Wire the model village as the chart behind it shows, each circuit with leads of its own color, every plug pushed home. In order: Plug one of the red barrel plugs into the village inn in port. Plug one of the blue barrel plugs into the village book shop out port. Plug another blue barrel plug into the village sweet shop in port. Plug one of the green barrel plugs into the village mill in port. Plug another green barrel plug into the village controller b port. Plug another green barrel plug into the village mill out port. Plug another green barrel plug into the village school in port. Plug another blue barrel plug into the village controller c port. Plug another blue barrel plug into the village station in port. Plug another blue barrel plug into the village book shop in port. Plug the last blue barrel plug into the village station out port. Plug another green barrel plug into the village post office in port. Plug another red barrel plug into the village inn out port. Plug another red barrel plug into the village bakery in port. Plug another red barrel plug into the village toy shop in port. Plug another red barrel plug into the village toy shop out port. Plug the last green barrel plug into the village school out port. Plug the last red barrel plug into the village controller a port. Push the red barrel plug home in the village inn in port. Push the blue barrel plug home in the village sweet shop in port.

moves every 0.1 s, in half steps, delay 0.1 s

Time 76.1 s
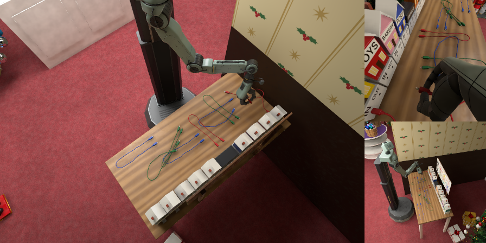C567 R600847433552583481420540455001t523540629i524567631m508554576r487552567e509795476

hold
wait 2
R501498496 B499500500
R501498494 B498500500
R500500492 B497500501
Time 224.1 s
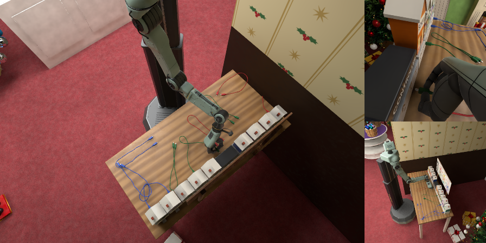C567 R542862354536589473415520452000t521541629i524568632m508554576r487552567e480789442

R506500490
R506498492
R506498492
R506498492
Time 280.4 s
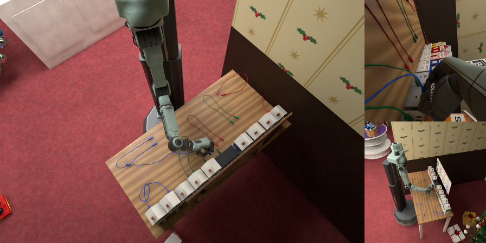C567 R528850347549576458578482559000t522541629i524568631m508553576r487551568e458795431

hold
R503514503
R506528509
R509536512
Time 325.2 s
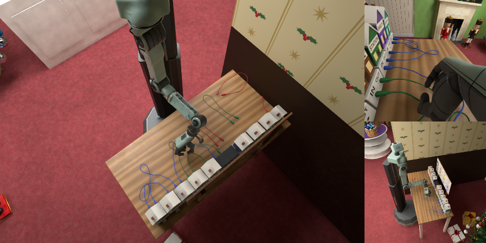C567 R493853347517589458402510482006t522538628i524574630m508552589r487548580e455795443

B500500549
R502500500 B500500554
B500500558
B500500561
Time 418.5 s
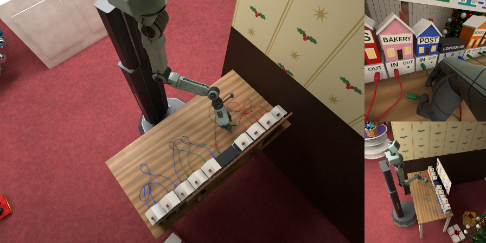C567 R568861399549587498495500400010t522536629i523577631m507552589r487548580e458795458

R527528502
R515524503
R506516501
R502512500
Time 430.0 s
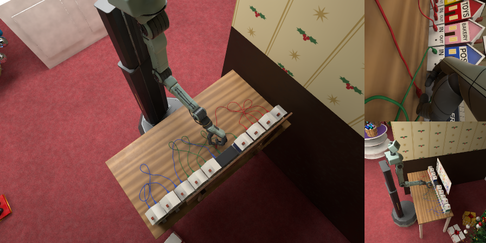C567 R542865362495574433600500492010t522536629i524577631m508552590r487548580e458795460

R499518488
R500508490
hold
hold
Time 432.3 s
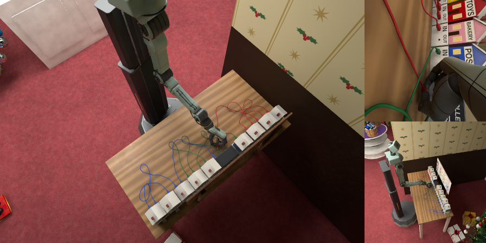C567 R544867362495574433600500492000t522542628i526568631m508552580r487549572e459795458

R511466512500498500500r500501497
R506460507500492502500t502508496m500501498r500501497
R501462506499482506500r500501498
R497466505500474508500t502510495i502490494m500502499r500502499
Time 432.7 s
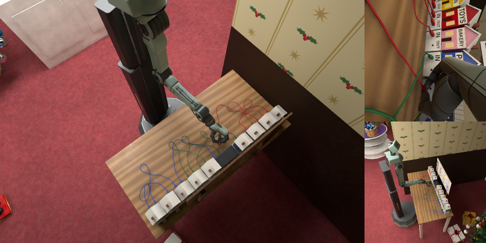C567 R546859365497574433600501497000t521542629i524568631m508553577r487550568e458795460

R496472507500468510500t502512494i502488493
R496480507499462513500t503514493i503487492
R496482507497460513500t503515493i503485491
R494480510495454515500t503517491i504484489
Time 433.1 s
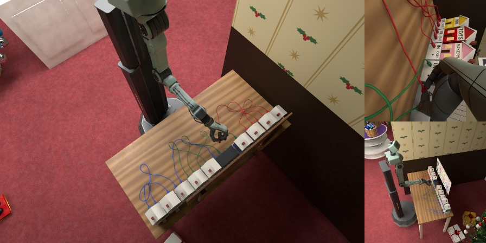C567 R546853367508574433597510523000t522542628i525568631m508554576r487552567e458795460

R496480507495450515500t502517491i502483489
R500484500495454514500
R508488490496464511500
R514496482497480507500
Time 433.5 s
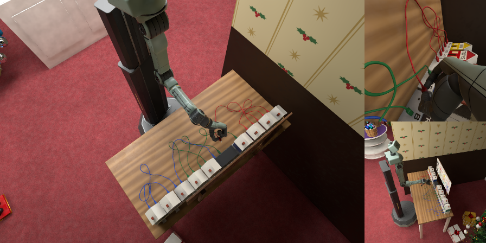C567 R546849368524572435582521554000t521542628i524568631m508554576r487552567e460795457

R517500477499490504500
R514502482t503515492i503484490
R509500488t503513494i503486492
Rt502509496i501490495m500500499r500500499
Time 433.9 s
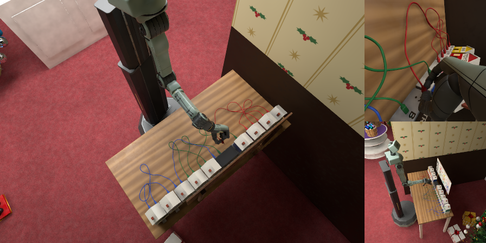C567 R549849364527572437577523559000t522542628i527568631m508554576r487552567e465795451

Rt501508496i498492495
R500500500i500492495
hold
hold
R500510500
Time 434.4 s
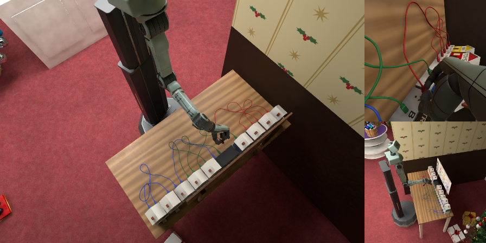C567 R550849363527572436577523559001t521542628i524568631m508554575r487552567e465795450

R498524500
R498536499
R498540499500502500500
R501536496i502491495m500500501r500500501
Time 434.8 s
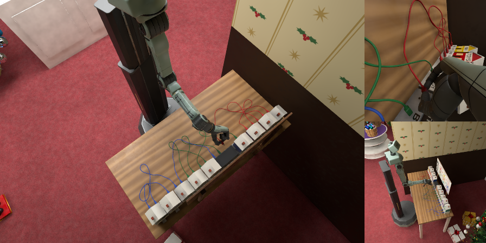C567 R549854363527573437577523559001t521542628i524568631m508554575r487552567e465795450

R506528492t502510495i502489494
R509518488t502512494i502488493
R511508485t502513494i502487492
R509502488t502511495i502489494
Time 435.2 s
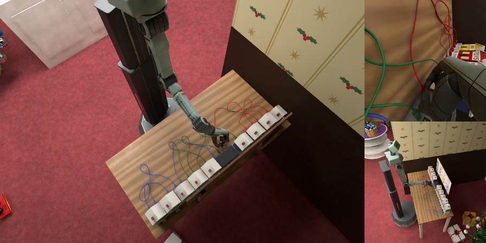C567 R551860361526572436578524558001t521542628i524568631m508554576r487552567e467794447

R508500490t502508496i502491495
R508500490
R508500490
R506500492
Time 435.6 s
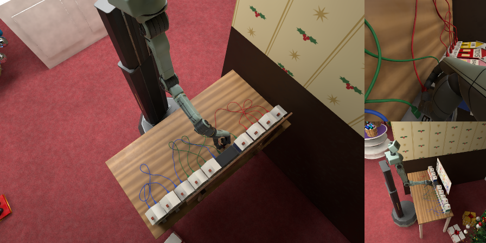C567 R553861359526572436578524558001t521541628i525568631m508554576r487552567e469794444

R506500492
Rt502509496
Rt502511496i502489494
Rt502513495i502487493
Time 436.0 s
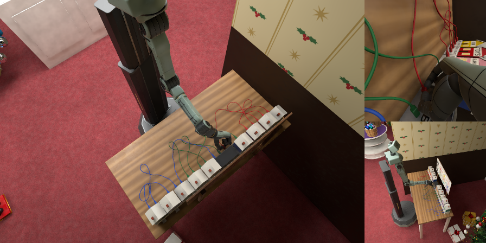C567 R554861358526573436578523559001t522541628i525568631m508554576r487552567e470794443

Rt502515493i502486491
Rt502517492i503483490
R504498493t503518491
R507498488
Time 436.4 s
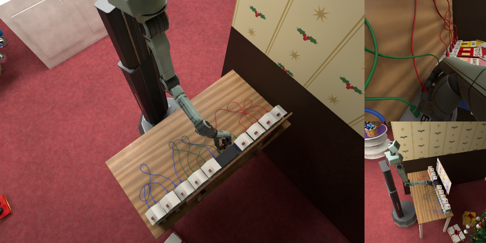C567 R554861358526573436578523559001t522542628i524568631m508554576r487552567e470794443

R509498486
R510498483
R514498480
R513498478
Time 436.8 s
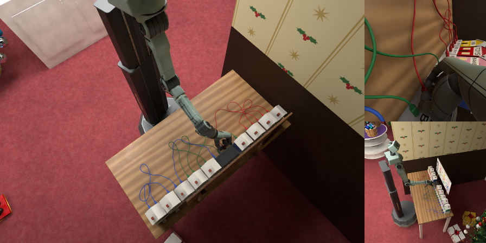C567 R554861357526573437577523559001t523542628i525568631m508554576r487552567e471793442

R510500483
R507498488
hold
hold
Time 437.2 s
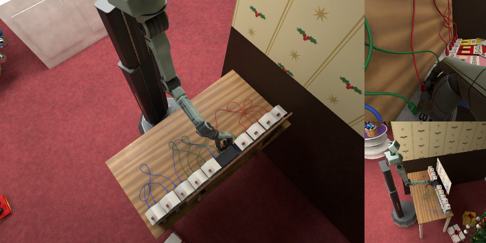C567 R555861356526573437577523559001t523542628i525568631m508554576r487552567e472793440

R509498486
hold
R510498483t501517492i503483489
R512498481
hold
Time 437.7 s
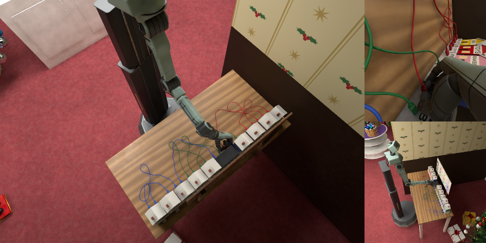C567 R555861355526573437577523559001t523542628i525568631m508554576r487552567e472793440

hold
R506496490t501514494i502487493
R501496496t500505498i500495498
R500496498t500499500i500500499
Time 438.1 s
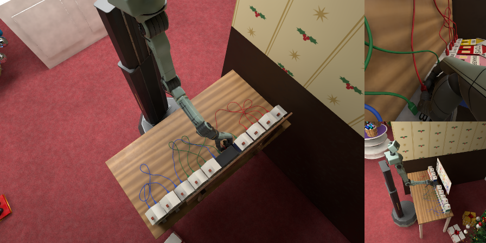C567 R555861355526573436578523559001t523541628i525568631m508554576r487552567e472793441

Ri500501500
R500492500t500498500
R497486507i500501500
R494476520t500497500i500502499
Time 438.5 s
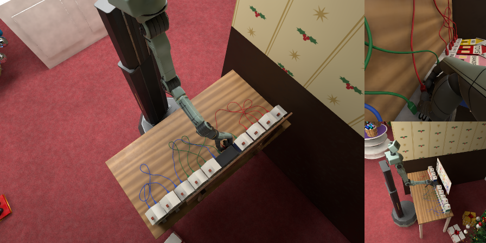C567 R555860355526572436578524558003t523540628i525570631m508554576r487552567e471793441

R495468530t500495500i500508499m500499504r500498503
R512470540i499507499m500498508r500497507
R532476550t500498500i499504500m500498509r500497508
R559484558m500499508r500498508
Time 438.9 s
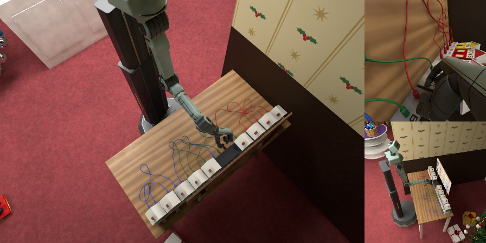C567 R556854362526572436578523558010t523536628i524576630m508553580r487550570e469794446

R579492564t499500501m500500506
R590496567r500500503
R591496571r500500502
R591496571m500500501
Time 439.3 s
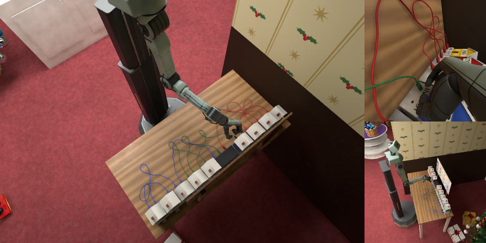C567 R572852375525572436578524558011t522535629i524577630m508552588r487548578e471794448

R591498571
R595496570
R593496571500498498500
R592496569
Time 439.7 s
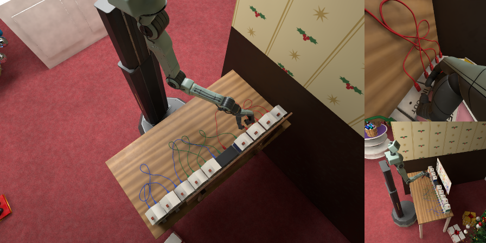C567 R592851391525572436578524558011t522535629i524577630m508552589r487548580e481793447

R592498569
R593496571
R590496569
R585496564
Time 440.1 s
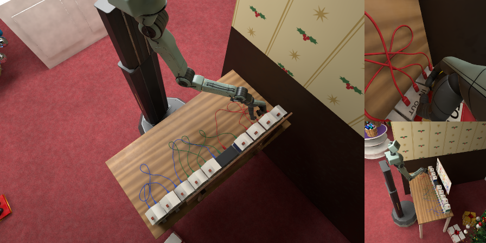C567 R613850407526572435578524558011t522535629i524577630m508552589r487548580e495788447

R575498558
R553498543
R533498525
R514498509
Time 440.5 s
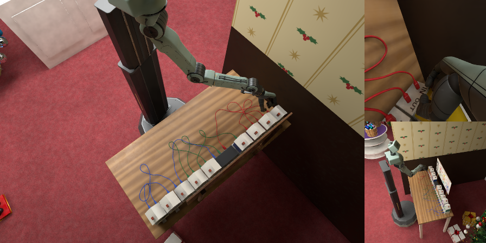C567 R629850419526572435578524558011t522535629i524577630m508552589r487548580e510782449

hold
hold
hold
R501510498
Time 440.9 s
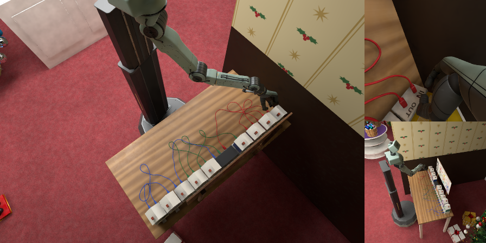C567 R631849420526572436578524558011t522535629i524577630m508552589r487548580e512781450

R503522495500498500500t500501500
R506532492
R508538490501498498500
R506536492
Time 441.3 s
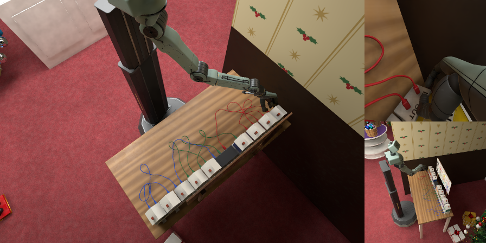C567 R632854420527572436577524559010t522536629i524577630m508552589r487548580e514779449

R504528493
R503518495500500500500
R501512498
R502506500
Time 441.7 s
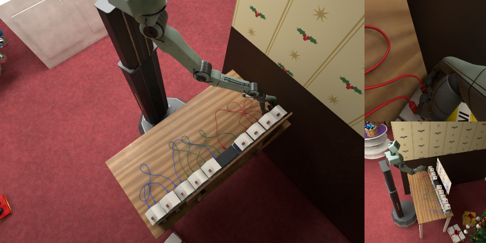C567 R633860418528572436577523559010t522536629i524577630m508552589r487548580e519776447

hold
hold
hold
Rt500503500i500497500
Rt500504500i500495500
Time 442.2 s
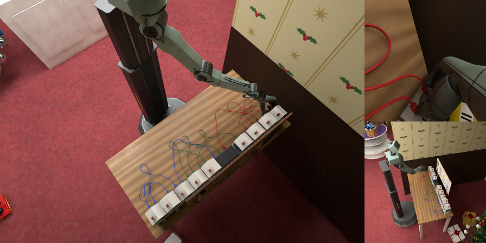C567 R633861418528572436577523559010t522536629i524577630m508552589r487548580e519776447

hold
Rt500498499i500495500
Ri501495500
Rt500501499i500498499
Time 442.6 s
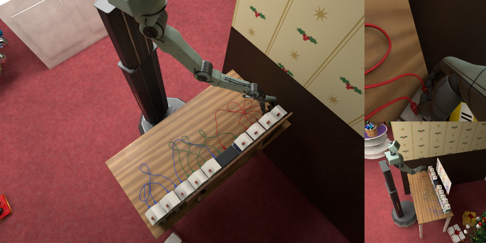C567 R633861418528572436577523560006t522537629i524572631m508552589r487548580e519776447

Rt501507497i501495496m500500497r500500497
Rt501508497i501495496m500500496r500500496
Rt501508497i501493497
Rm500500496r500500496
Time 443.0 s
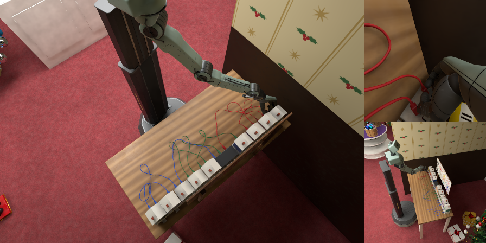C567 R634861418528572436577523560004t522539628i524571630m508552586r487548577e519776447

R501500498m500500496
R503500495m500500496r500500497
R506498490t501508497i502492496m500500496r500501497
R507498488t501510496i502490495m500500496r500501497
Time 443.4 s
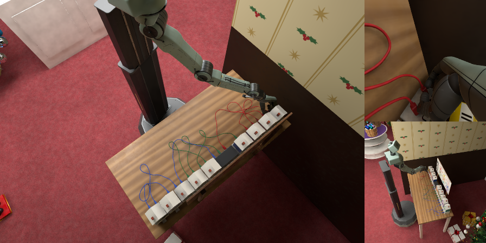C567 R634861418528572437577523560003t523539628i524570630m508552581r487548573e520775447

R509498488t501511495i502489494r500501497
R509500488t501513494i502487493m500501497r500501497
R509500488t501514494i503487493
Rt501515494i503486493m500501498r500501498
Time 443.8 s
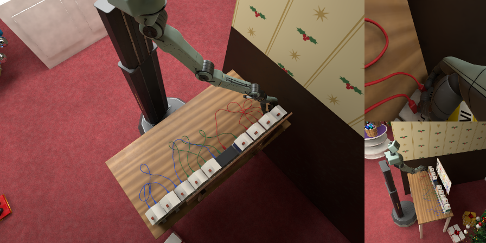C567 R635861416528572437577523560002t523540627i525568629m508553577r487550569e522774446

Rm500501499r500502499
R504504493500500502500
hold
hold
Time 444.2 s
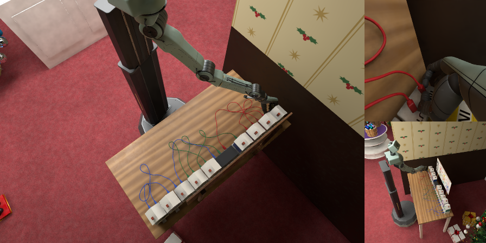C567 R635860416527572437577523559000t522541627i532567630m508554576r487552567e522773446

R503504493498502499500
R503504493495504497500
R504504493493504496500t503514494i496486491
R506502492493504496500
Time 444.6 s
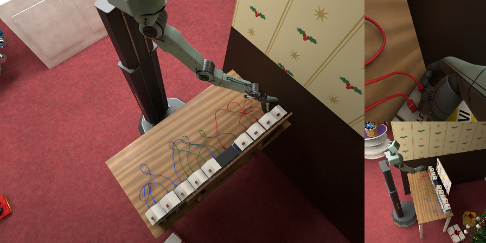C567 R635860416527570434579523557000t522542627i530568630m508554576r487552568e522773447

R506502490493504496500
R508500490493504496500
R505500488492506494500t504515493i502487492
R507498488494506493500
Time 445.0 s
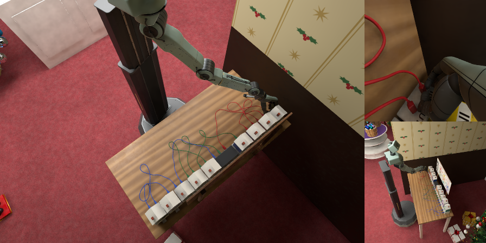C567 R636860416527566430581524553001t522541627i525568630m508554576r487552568e522773448

hold
hold
hold
hold
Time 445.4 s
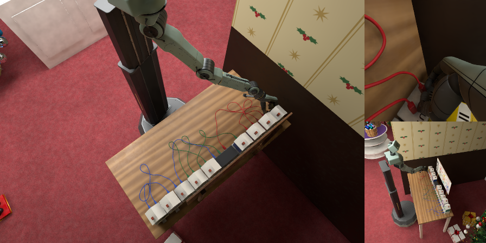C567 R636861416527564428582523552002t523540628i525568629m508554576r487552568e522774449

R509494488
R509492486
R509490486
hold
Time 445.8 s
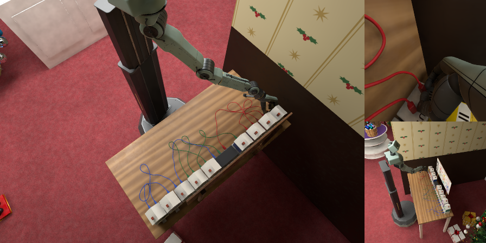C567 R636860416527564428582524552002t524540628i525567629m508554576r487552568e522774449

hold
R506492490t501512494i501491496
R503492493t500504498i500497499
R503492493t500499500i500501500
R503492495
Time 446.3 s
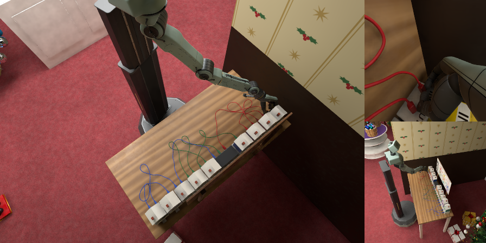C567 R636860416527564428582523552002t523540628i525568629m508554576r487552568e521774449

R502488500t500498500i500501500
R497484507i500502500
R490476517500500500500t500496500i499504500
R484470526503498503500i499507501m500499505r500498504
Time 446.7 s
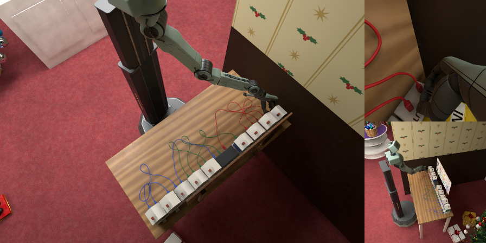C567 R635857417527564428583523551005t523538628i525569628m508554576r487552568e519776450

R478464528507494504500t499498501m500499507r500499506
R476468522510492508500i499504502m500500507r500499506
R480478511510494508500i500502501m500500507r500499507
R489486505507496504500m500500506
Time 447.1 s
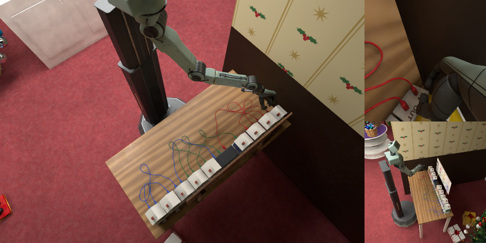C567 R630850423528569433579523557010t523536629i524576630m508553583r487551574e511782451

R494494501505498503500i500501500m500499505r500498505
hold
hold
Rm500500501
Rt500502500i500499500
